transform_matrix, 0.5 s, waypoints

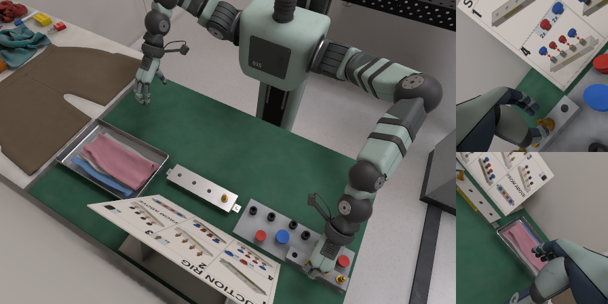R 430 -246 176, -1 0 -100, 100 1 -1, 81, tips 12 -11 103, 18 88 105, 4 90 105, -11 90 102. L 617 385 64, 1 0 -100, -100 -2 -1, 29, tips 12 -19 104, 20 -60 105, 5 -60 105, -8 -34 55. Base. Camera 832 267 802, -45 -27 -85, -51 86 -1
right matrix: -0.012 1.000 -0.010 0.430 1.000 0.012 0.003 -0.246 0.003 -0.010 -1.000 0.176; gripper: 0.081; thumb: 0.012 -0.011 0.103; index: 0.018 0.088 0.105; middle: 0.004 0.090 0.105; ring: -0.011 0.090 0.102
left matrix: 0.018 -1.000 0.005 0.617 -1.000 -0.018 -0.001 0.385 0.001 -0.005 -1.000 0.064; gripper: 0.029; thumb: 0.012 -0.019 0.104; index: 0.020 -0.060 0.105; middle: 0.005 -0.060 0.105; ring: -0.008 -0.034 0.055
base: 0.000 0.000 0.000

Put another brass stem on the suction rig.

right matrix: -0.012 1.000 -0.010 0.430 1.000 0.012 0.003 -0.246 0.004 -0.010 -1.000 0.176; index: 0.018 0.089 0.104; middle: 0.004 0.089 0.105
left matrix: 0.021 -1.000 0.007 0.617 -1.000 -0.021 0.002 0.389 -0.002 -0.007 -1.000 0.041
